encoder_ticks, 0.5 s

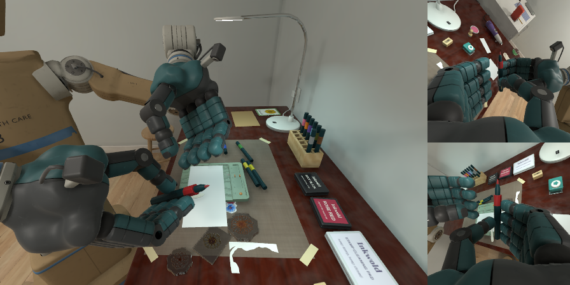R joints 76 -1 57 55 -87 90, 686 195 242, 10 80 -59, 66 -50 -57, 10, tips 0 -21 179, 43 14 183, 14 14 183, -14 14 183, -43 14 183. L joints 46 56 105 75 -80 132, 664 265 301, 66 -49 -57, -11 -81 57, 38, tips 0 34 180, 43 -30 183, 14 -30 183, -14 -30 183, -43 -30 183. Torso joints 361. Camera 909 108 485, -63 58 -52, 69 73 -2
2916,2031,2696,2674,1061,3071,10,0,-21,179,43,14,183,14,14,183,-14,14,183,-43,14,183,2572,2686,3243,2906,1143,3552,38,0,34,180,43,-30,183,14,-30,183,-14,-30,183,-43,-30,183,361

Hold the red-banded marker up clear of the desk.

2911,2030,2689,2674,1064,3068,0,0,-2,171,43,5,180,14,5,180,-14,5,180,-43,5,180,2567,2678,3240,2901,1140,3547,39,0,34,180,43,-29,183,14,-30,183,-14,-29,183,-43,-29,183,381
